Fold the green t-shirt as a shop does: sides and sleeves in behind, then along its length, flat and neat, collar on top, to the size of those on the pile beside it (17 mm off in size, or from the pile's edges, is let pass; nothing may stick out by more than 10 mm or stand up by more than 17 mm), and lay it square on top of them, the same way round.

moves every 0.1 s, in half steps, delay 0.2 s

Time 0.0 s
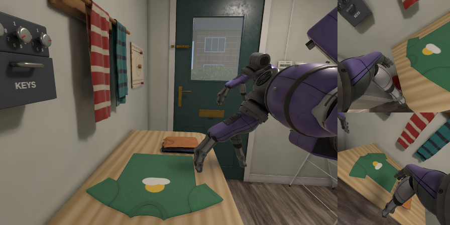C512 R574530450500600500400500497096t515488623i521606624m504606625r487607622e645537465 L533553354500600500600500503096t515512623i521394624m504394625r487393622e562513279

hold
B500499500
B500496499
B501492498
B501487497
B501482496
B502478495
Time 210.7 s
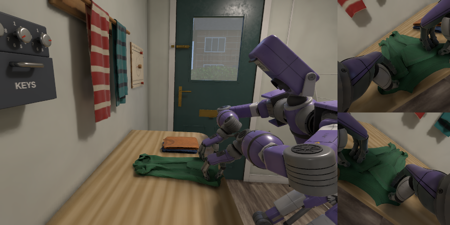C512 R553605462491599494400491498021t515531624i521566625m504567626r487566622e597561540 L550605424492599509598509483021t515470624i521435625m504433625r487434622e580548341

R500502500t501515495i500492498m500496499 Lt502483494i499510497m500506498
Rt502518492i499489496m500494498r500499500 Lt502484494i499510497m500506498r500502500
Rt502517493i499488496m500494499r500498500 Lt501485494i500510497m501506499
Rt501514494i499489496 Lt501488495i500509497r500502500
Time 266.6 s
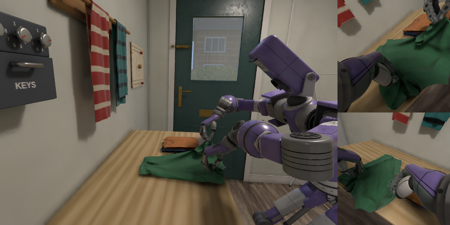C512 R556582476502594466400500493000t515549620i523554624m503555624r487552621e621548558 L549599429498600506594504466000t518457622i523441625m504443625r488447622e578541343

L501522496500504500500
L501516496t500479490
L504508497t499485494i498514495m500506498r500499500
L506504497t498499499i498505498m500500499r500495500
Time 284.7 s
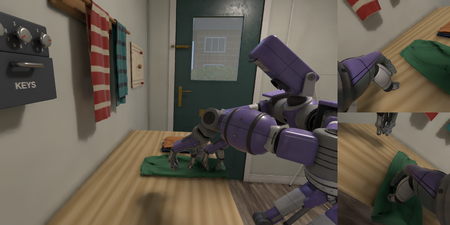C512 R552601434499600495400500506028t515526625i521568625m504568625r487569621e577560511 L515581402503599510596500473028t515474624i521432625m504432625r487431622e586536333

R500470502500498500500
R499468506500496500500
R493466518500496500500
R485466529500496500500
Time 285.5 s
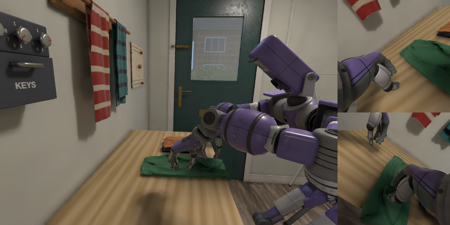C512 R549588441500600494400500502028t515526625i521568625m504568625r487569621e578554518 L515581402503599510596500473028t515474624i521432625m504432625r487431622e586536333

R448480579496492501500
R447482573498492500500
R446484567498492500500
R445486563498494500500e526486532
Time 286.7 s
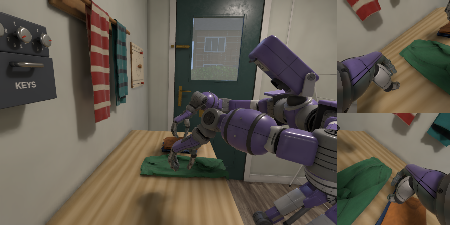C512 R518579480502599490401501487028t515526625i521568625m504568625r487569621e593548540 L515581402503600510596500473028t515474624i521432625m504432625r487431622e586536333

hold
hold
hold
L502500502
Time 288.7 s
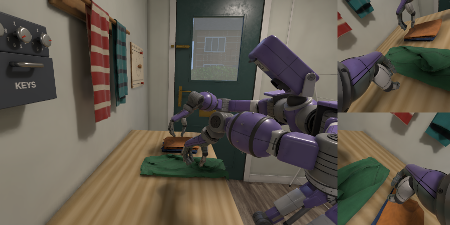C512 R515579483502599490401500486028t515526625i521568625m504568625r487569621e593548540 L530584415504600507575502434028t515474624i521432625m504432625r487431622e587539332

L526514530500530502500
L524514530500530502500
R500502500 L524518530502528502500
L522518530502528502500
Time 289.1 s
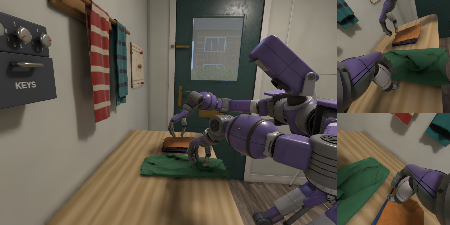C512 R515579483501599490401500486028t515526625i521568625m504568625r487569621e593548540 L535587421503600506558503419028t515474624i521432625m504432625r487431622e585540334

L520518529500528502500
L518518529500528502500
L517520527500528502500
L516524530502528502500
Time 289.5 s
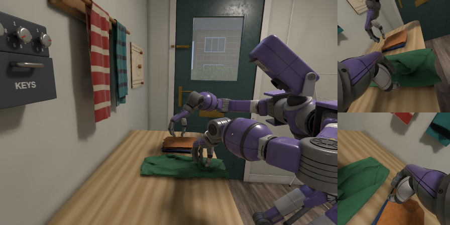C512 R515579483502599490401500486028t515526625i521568625m504568625r487569621e593548540 L540591428503600506540505408028t515474624i521432625m504432625r487431622e583543337

L513528528503526504500
L511530526503524504500
L508528519500518502500e489510516
L504524509500510500500
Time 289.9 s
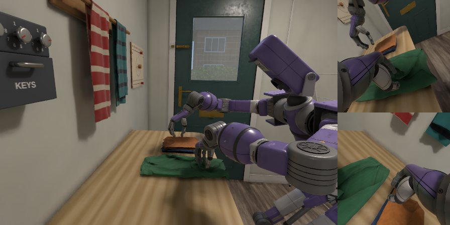C512 R515579483502599490401500486028t515526625i521568625m504568625r487569621e593548540 L543596434502600507521507402028t515474624i521432625m504432625r487431622e580547341

L501520504
L502518500
L500516500
L500512500
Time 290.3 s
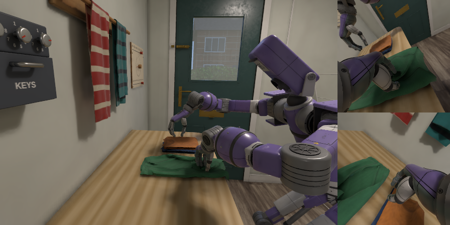C512 R515579483501599490401500486028t515526625i521568625m504568625r487569621e593548540 L544601436502600507514507401028t515474624i521432625m504432625r487431622e578549343

L500508500
L500506500
L500504500
hold
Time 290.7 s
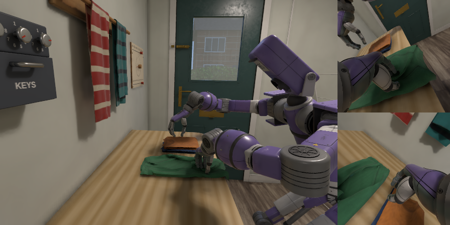C512 R515579483501599490401500486028t515526625i521568625m504568625r487569621e593548540 L544603436502600507514507401028t515474624i521432625m504432625r487431622e578550343

hold
Lt500498500i500502500m500502500r500502500
Lt501493499i500504499m500502499r500506500
L498498502t502483496i500509498m500505499
L499498504t502474491i499514496m500508498r500505500
L499498506t502477491i499514496m500508498
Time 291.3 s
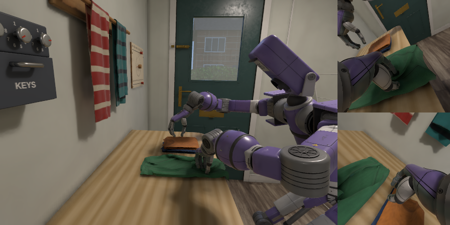C512 R515579483502599490401500486028t515526625i521568625m504568625r487569621e593548540 L544603436502600507514507401024t515472624i521434625m504433625r487434622e578550343

Lt501485494i500510497m500507498r500503500
L500500502i500510497r500503500
Li500510496m500504499r500504500
Lt502492497i499510497m501504500r500504500
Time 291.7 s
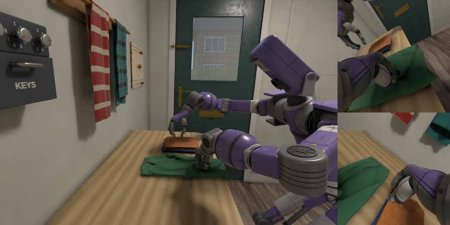C512 R515579483502599490401500486028t515526625i521568625m504568625r487569621e593548540 L544603437502600507514507401000t516450617i521443623m504442623r487439622e578550344

Li499511497r500504500
Lt502490496i499512496m500503499
Lt503489495i499513495m500504499r500503500
Lt503488495i499514495m500504499
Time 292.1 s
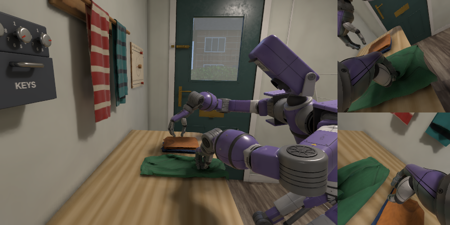C512 R515579483502599490401500486028t515526625i521568625m504568625r487569621e593548540 L544603437502600507514507401000t515449618i521444624m505445623r487444622e578550344

Li499514494m500504499r500502500
Lt503487494i499515494m500504499r500502500
Lr500502500
Lt504487493m500504498
Lt504486493i500516493r500501500
L500498500
Lm501504498
L500494500500498500500r500501500
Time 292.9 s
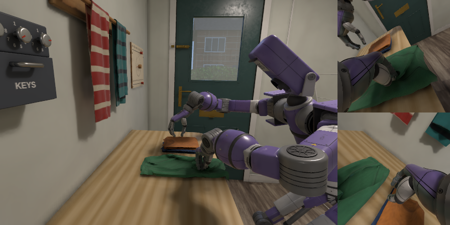C512 R515579483502599490401500486028t515526625i521568625m504568625r487569621e593548540 L544603437502600507514507401000t514449619i520444625m504448623r487449622e578550344

L500490500500496500500
L502486500498492500500i500517493
L504482497498490500500
L504478497498486500500
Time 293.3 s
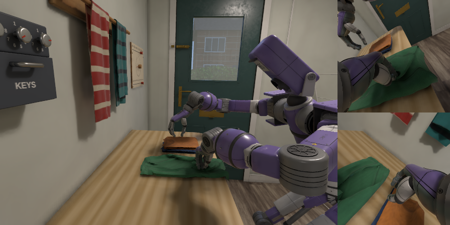C512 R515579483502599490401500486028t515526625i521568625m504568625r487569621e593548540 L544602437502600507516507401000t514448619i520444625m504448623r487449622e578550344

L504476497498484498500m500505498
L503478495498480498500
L503478495500478500500
L505478495500476500500t503486493e506478489
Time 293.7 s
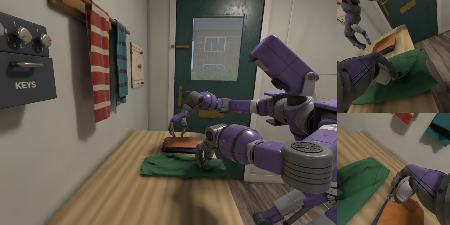C512 R515579482502599490401500486028t515526625i521568625m504568625r487569621e593548540 L545598436502600506525505403000t515448619i523446625m504448623r487450622e579547342

L505480495500474500500
L505482495498474500500m501505498r500499500
L505486495498476498500
L503488495500480498500
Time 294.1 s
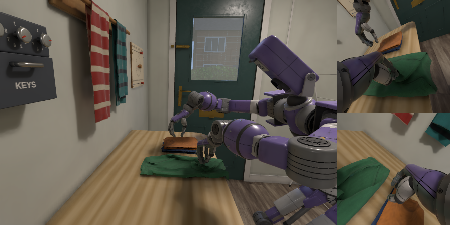C512 R515579483502599490401500486028t515526625i521568625m504568625r487569621e593548540 L545593435501600506542505409000t515448619i523446625m504448623r487450622e580543340

L502492498500486500500t503489494i497513494m501504498
L502496498500490500500t501497498i498508497m500502499
L502498500t500505501i498503499m500500501
Lt499510503i499501501m500498501
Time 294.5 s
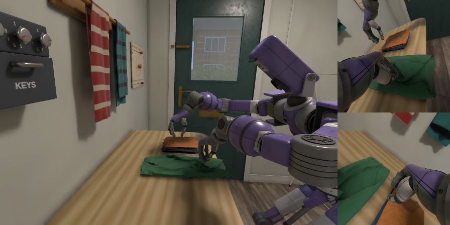C512 R515579483501599490401500486028t515526625i521568625m504568625r487569621e593548540 L546591434501600505555504416000t515448619i523446625m504448624r487449622e580542339

Li499501500m500498501
Li500501500
Lt499513503i501495501m500494501r500493500
L500500500500504500500i500495501
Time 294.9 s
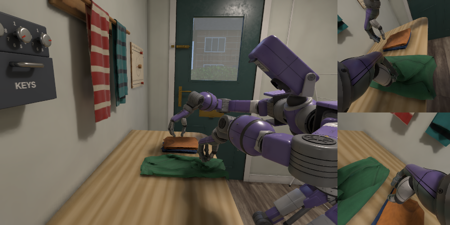C512 R515579483502599490401500486028t515526625i521568625m504568625r487569621e593548540 L546590434501600505556504417000t514454621i522445626m504448625r487449622e581542339

L500502500502508502500t500507501i500496500m500495500r500494500
L498504498504512501500t501505500i499496499m500495500r500494500
L498504498507518503500t501503500m500497500r500496500
L496506501509526502500t501505500i500495500m500495500r500494500
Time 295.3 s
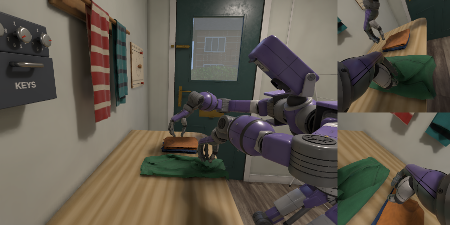C512 R515579483502599490401500486028t515526625i521568625m504568625r487569621e593548540 L546590434500600506554505416009t513466624i522441626m504442625r487442622e581542339

L494508499511530502500t500503501
L494510499511532504500t501504501i500496500m500496500r500496500
L494512499511532504500t501500501i499500500m500499500r500499500
L494514501511534504500
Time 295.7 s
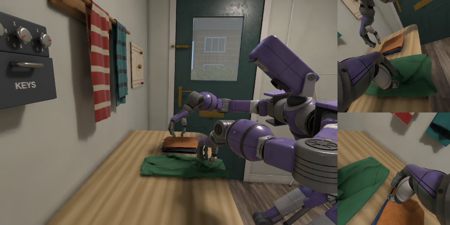C512 R515579483501599490401500486028t515526625i521568625m504568625r487569621e593548540 L545592434500599512539510408019t514471624i522436626m504436625r487436622e582544338

L494516501513532504500t500499500r500501500e497520507
L494516501511528504500e499524506
L496518501509522502500e498524509
L498520502504516501500
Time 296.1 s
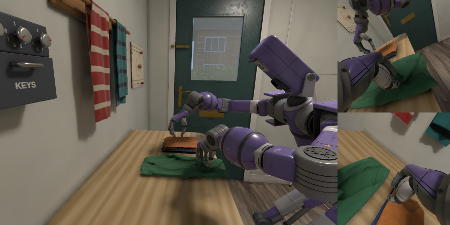C512 R515579483502599490401500486028t515526625i521568625m504568625r487569621e593548540 L544594435501598520516519403020t515471625i521436626m504435625r487435622e582549338

L499520504502510502500
L499518504502506502500
L498518502
L498516502
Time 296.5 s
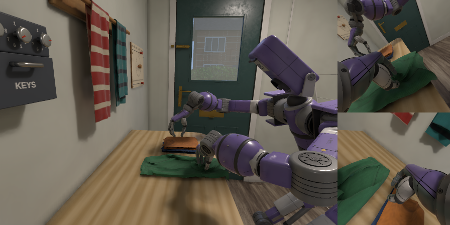C512 R515579483502599490401500486028t515526625i521568625m504568625r487569621e593548540 L544598435503597524503524403020t515471624i521436626m504435625r487435622e582553340

L500516502
L500514502
L500512502
L500508502
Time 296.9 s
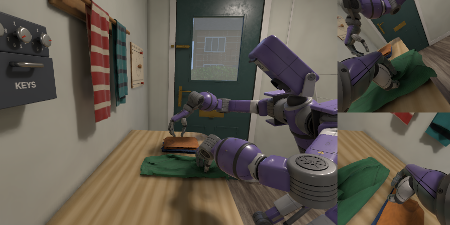C512 R515579483502599490401500486028t515526625i521568625m504568625r487569621e593548540 L543602436503597524502524403020t515471624i521436626m504435625r487435622e582555340

hold
L500502500
hold
hold
hold
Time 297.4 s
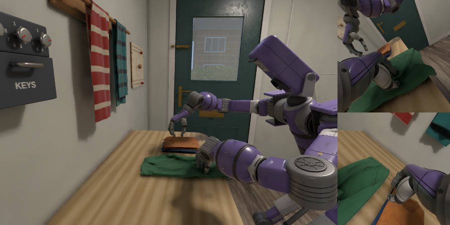C512 R515579483501599490401500486028t515526625i521568625m504568625r487569621e593548540 L544604436503597524502524403020t515471624i521436626m504435625r487435622e582556341

Lt500498499i500503499r500504500
L500500502t500492498i500506498m500502499r500507500
L501502506t501485496i500510497m500504499
L501500508t502478492i500512496m500506498
L501500508t502481492i500510496m500506498
L499500506t501489496i499507498r500501500
